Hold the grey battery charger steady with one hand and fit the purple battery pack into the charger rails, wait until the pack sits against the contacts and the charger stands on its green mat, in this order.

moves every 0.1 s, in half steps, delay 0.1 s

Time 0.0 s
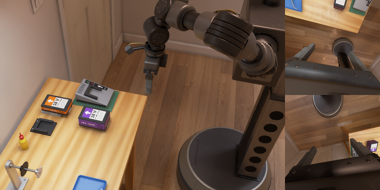C547 R540713561500600500478500402110e563634620 L509720473500600500522500598110e553635429

hold
R500502500 L500502500
R500508500e500510500 L500510500e500510500
R500520500e500520500 L500520500e500520500
R500530500e502530500 L500530500e502530500
R500538500e502538500 L500536500e502538500
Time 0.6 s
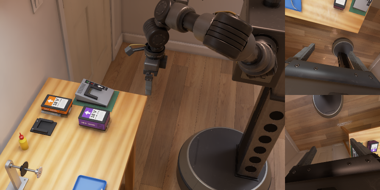C547 R540715561500600500478500402110e563636620 L509722473500600500522500598110e553637429

R500546500e500546500 L500546500e500546500
R500554500e496552501 L500554500e498550498
R500556500e494552501 L500556500e496550499
R500552500e496548501 L500552500e496548499
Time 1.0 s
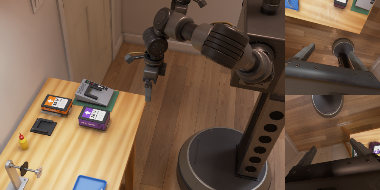C547 R540725561500600500478500402110e562645620 L509731473500600500522500598110e552645429

R500544500e500542500 L500542502e500544500
R502542502e500544500 L502542502e500544500
R502542502e500544500 L502542500e500544500
R500542500e500542500 L500542500e500542500
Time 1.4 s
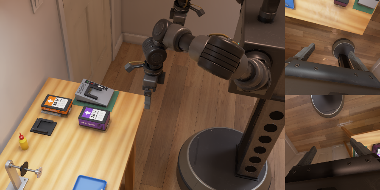C547 R540735561500600500478500402110e562655620 L509741473500600500522500598110e552655429

R500540500e500542500 L500540500e500542500
R500544500e500544500 L500544500e500544500
R500542500e500544500 L500542500e500544500
R500546500e500544500 L500546500e500544500
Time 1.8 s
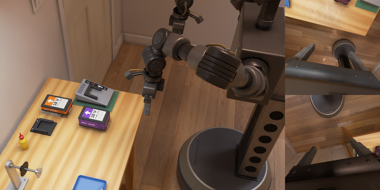C547 R540743561500600500478500402110e562664620 L509750473500600500522500598110e552664429

R500542500e500542500 L500542500e500542500
R502540500e502542500 L500540500e502540500
R502542500e500542500 L500540500e502542500
R500540500e502542500 L502540500e500542500
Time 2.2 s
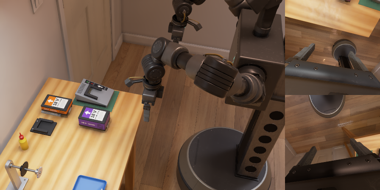C547 R540752561500600500478500402110e562672620 L509759473500600500522500598110e552672429

R500542502e500542500 L500542500e500544500
R500544500e500544500 L500546502e500544500
R500544500e500546500 L500546500e500544500
R500544500e500544500 L500542500e500544500
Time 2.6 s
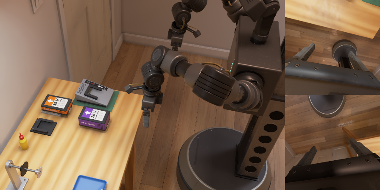C547 R541761561500600500478500402110e562681620 L509768473500600500522500598110e552681429

R500544500e500544500 L500542500e500544500
R500546500e500544500 L502546502e500546500
R500544500e500544500 L500544500e500544500
R500540500e502542500 L500538500e502542500
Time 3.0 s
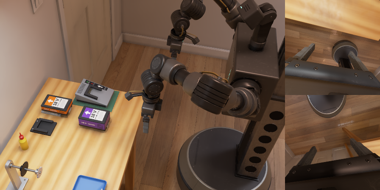C547 R540770561500600500478500402110e562690620 L510777473500600500522500598110e552690429

R500530500e506536501 L500530500e506538501
R502520500e506526501 L500520500e504526501
R502510502e502514500 L500510500e502514502
hold
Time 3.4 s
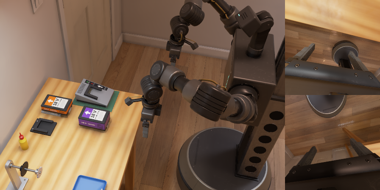C547 R540777561500600500478500402110e563698620 L509783473500600500522500598110e553698429

hold
R489500498496506499460 L498502500500500502500
R479500495491514497460e499502506 L494500503501500504500
R466500493487522494460e500502510 L488500504501500506500
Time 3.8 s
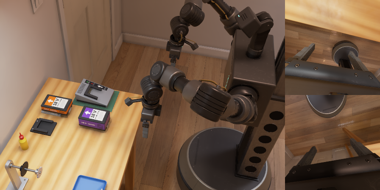C547 R540777561500600499477499403104e562698620 L509784473499600500522500598110e553698429

R458500491483526493460e492512515 L487498504501500506500
R452500490481530493460 L485498505501500506500
R449500488481532493460 L481498505501500508500
R447498488481534493460 L479498506504500510500
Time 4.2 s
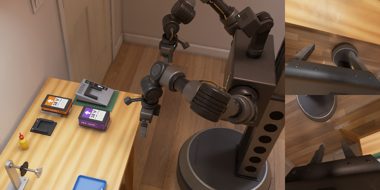C547 R532777559504599488460490409047e561701623 L507783474496600501522500598110e553698429

R447498488481532493467 L477498506504500512500
R447498488479532493500 L475498506504500512500
R447498488479532493500 L473498507502500512500
R447498488479534493500 L471496507502500514500
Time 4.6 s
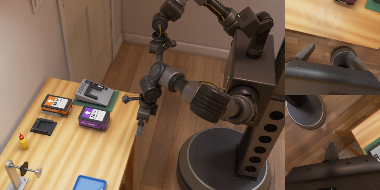C547 R521776557505596473439482423000e557707627 L502783475488599503522500598110e552699428

R445498489481534493500 L471496507502500514500
R445498489481532493500 L473496507504500513500
R445496489479532493500 L473498507504502513500
R445496489479532493500 L473498507502502514500
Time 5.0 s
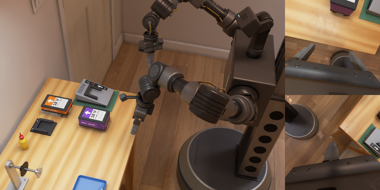C547 R510776554502591459422476442000e553714630 L496782476479598505522500598110e552700428

R445496489481534493500 L471496509502500514500
R445496489481532493500 L471494509502500514500
R445496489478532491500 L473496507504500513500
R443496489479532493500 L473496507504500513500
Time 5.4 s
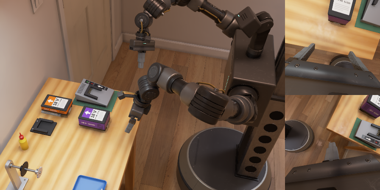C547 R499775552496585447410474465000e550722632 L490782478470595507523500597110e551700428

R443498489481534493500 L473496507504500513500
R446496491481534493500 L473496507502500514500
R446496491479532493500 L473496507502500514500
R444496491479532493500 L471496507502500514500
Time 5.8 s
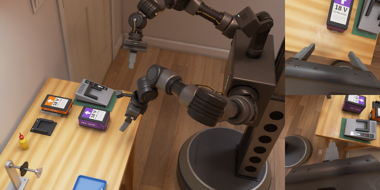C547 R488774550487577438403476491000e547729632 L485781479462592509523500597110e551702427

R442496493481532493500 L471496507504500513500
R444496491481532493500 L473496507504500513500
R444494491481532493500 L473494507504500513500
R444496493479534493500 L473494507502500514500
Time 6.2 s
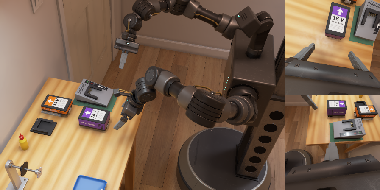C547 R476773548476569431403482515000e544735632 L479780480453588511523500597110e549703427

R442496493479534493500 L471494509502500514500
R444498493481532493500 L473496509502500512500
R444496493481532493500 L473496507504502513500
R444494493481534493500 L475496506504502513500
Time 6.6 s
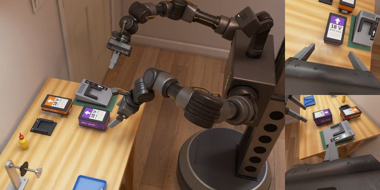C547 R464773547463560429409491539000e542741630 L473779482445583513523500597110e548704427

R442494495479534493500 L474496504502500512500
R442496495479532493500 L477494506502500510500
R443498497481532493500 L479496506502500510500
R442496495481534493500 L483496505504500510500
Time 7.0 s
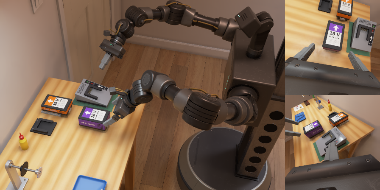C547 R453772545450553431420503560000e540746625 L468778483439578515524500597110e547706427

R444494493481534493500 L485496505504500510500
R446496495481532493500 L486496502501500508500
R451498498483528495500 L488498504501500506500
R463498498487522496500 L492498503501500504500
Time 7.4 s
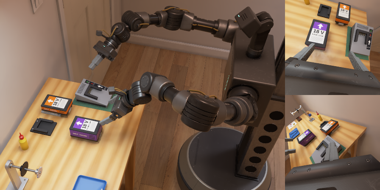C547 R441771544438547437436516575000e538749618 L464777484434574516523500597110e546707426

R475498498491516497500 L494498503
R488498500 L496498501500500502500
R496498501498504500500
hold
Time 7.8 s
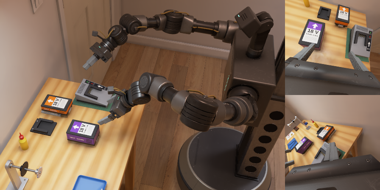C547 R435771544432544441446523581000e538750613 L463777484433572516523500597110e545708426

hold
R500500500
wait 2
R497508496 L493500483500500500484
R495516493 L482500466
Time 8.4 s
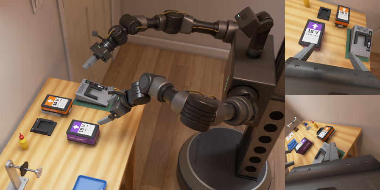C547 R435771544432544442446523581000e538751613 L463777484433572516523500597110e545708426

R490526491 L471502446e507528466
R488532492 L465504435500498500500
R488534490 L460508432
R490532489 L457512438
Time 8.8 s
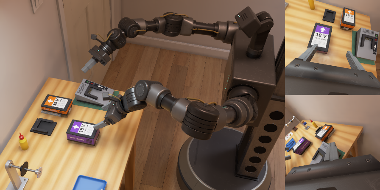C547 R433776543432544442446523581000e537753610 L458778475433572516523500597094e546712421

R491530493 L455524461
R493528495 L453538485500498500500
R495522497 L454544502
R498516500 L457542509
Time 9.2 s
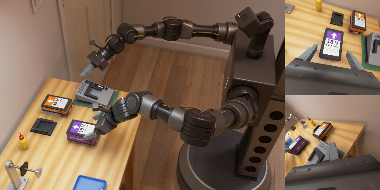C547 R432782541432544442446523581000e537756606 L448783466433572516522500597094e544717419

R500512500 L467536510
R502510500 L475528506
L487514504
L494504501
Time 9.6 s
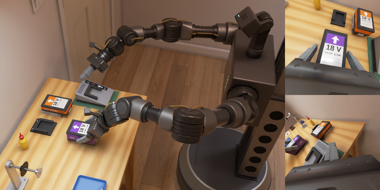C547 R431784541431543442446523581000e537758606 L441790467433572515522500598094e537721424

L500500500
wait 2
L500500500500500500460
L500500500500500500460
L500500500500500500460
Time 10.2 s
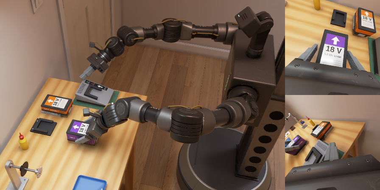C547 R431784541431543442446523581000e537758606 L440791468432572515522500598094e537721424

hold
L500500500500500500460
L500500500500500500490
L500488500500500500490
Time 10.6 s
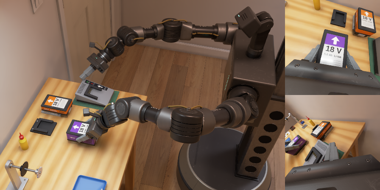C547 R431784541431543442446523581000e537758606 L440791468432572515522500598075e537721424

L500468500500500500490
L509448519501500504500
L526442546501502508500
L543448574502502512500
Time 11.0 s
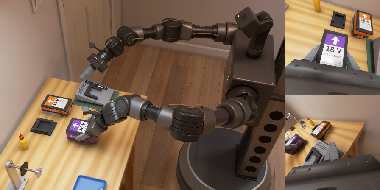C547 R431785541431543442446523581000e537758606 L441787468432572515522500598075e538719425

L551462589504502512500
L552472593504504512500
L551478589504504512500e496478527
L543482574502502510500e489492522
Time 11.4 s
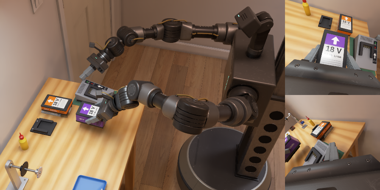C547 R431785541431543442446523581000e537758606 L450779485427566518523500597075e539712428

L533486555501502508500e488500516
L520490533
L509492515
hold
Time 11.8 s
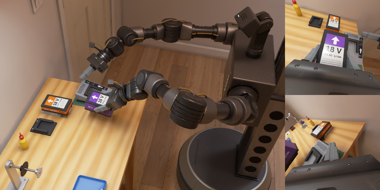C547 R431785541431543442446523581000e537758606 L457776497424562519525500597075e537711432

hold
L502496500500500502500
hold
hold
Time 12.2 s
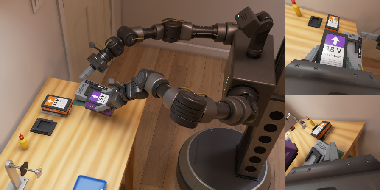C547 R431785541431543442446523581000e537758606 L457776497424562519525500597075e537711432

hold
hold
hold
L502494502
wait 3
L509498515500500502500
L518500534501500504500e485504519
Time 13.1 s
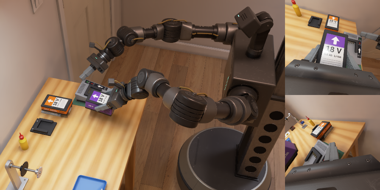C547 R431785541431543442446523581000e537758606 L457776497424562519525500597075e537711433

L525504553501500506500e475506531
L529506564503500506500e470508539
L532506570503500506500e468504552
L532506568501500506500e472498561
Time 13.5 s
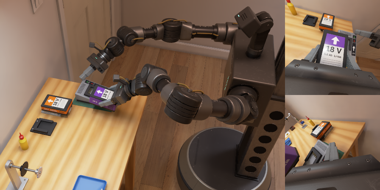C547 R431785541431543442446523581000e537758606 L461777507422559520525500597075e533711438

L523514555e472506553
L512524538501502504500e469528534
L501528520e472538513
L495526507e479532506
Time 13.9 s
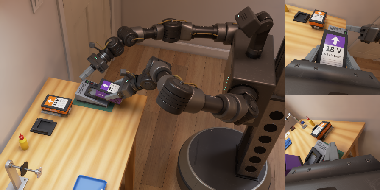C547 R431785541431543442446523581000e537758606 L466781518420557520525500597075e527714449

L496514503
hold
hold
hold
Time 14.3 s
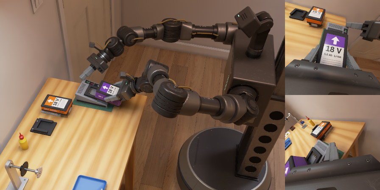C547 R431785541431543442446523581000e537758606 L465785519420556521525500597075e524718449

R504508499 L492494501
R504510499 L480492503
R504514499 L471490507
R504516499 L465490510e492514503
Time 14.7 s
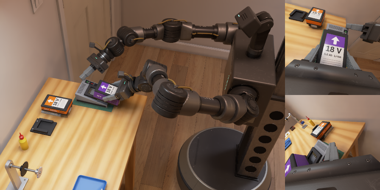C547 R431785541431543442446523581000e537758606 L462784519420557521525500597075e524718449

R504518499 L459488511e488522504
R504520499 L455488511e485526509
R504524499 L461490510e487524506
R504526499 L471494507e489520506
